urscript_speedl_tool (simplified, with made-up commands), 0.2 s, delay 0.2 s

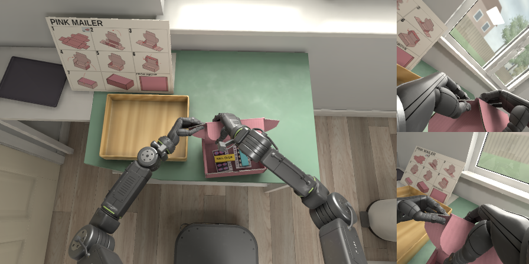R 55 877 270, -42 91 0, -9 -4 100, 52, tips 13 -6 104, 17 58 105, 4 58 106, -11 57 102, -23 62 92. L 4 875 281, 99 6 10, 11 -5 -99, 0, tips 12 -33 104, 18 -42 105, 2 -42 104, -13 -40 102, -23 -42 91. Base. Camera 1829, 0 96 28, 100 0 0

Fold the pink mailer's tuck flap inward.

right: speedl(in_tool([-0.003, 0.010, 0.003, 0.00, 0.00, 0.00]), a=5)
right: rq_move(255)
right: set_thumb([0.002, 0.027, -0.012])
right: set_index([-0.002, -0.011, -0.008])
right: set_middle([0.000, -0.011, -0.006])
right: set_ring([0.000, -0.006, -0.002])
right: set_little([-0.001, -0.002, 0.000])
left: speedl(in_tool([0.000, 0.000, 0.000, 0.00, 0.00, 0.00]), a=5)
left: rq_move(255)
left: set_thumb([-0.005, 0.001, 0.000])
left: set_index([0.000, 0.000, 0.000])
left: set_middle([0.000, 0.000, 0.000])
left: set_ring([0.000, 0.000, 0.000])
left: set_little([0.000, 0.000, 0.000])
set_base([0.000, 0.000, 0.00])
